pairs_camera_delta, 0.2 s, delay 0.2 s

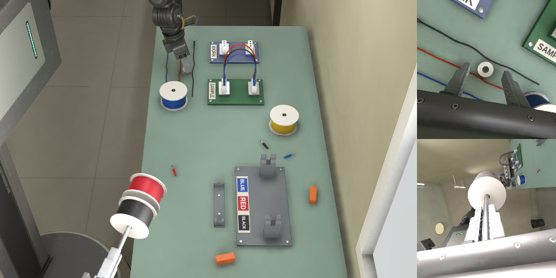R -193 241 1243, 30 -74 61, 2 64 77, 10. L -75 -253 2011, 25 60 76, 26 71 -65, 55. Base. Camera 1358, 0 -67 -74

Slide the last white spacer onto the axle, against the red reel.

R: position x=-1 y=-2 z=-1 rotation rx=+1.3 ry=+0.4 rz=-0.3 grip=-10 | L: position x=+0 y=+17 z=+20 rotation rx=+0.0 ry=+0.1 rz=-0.1 | base forward=+0 left=+0 turn_left=+0.0
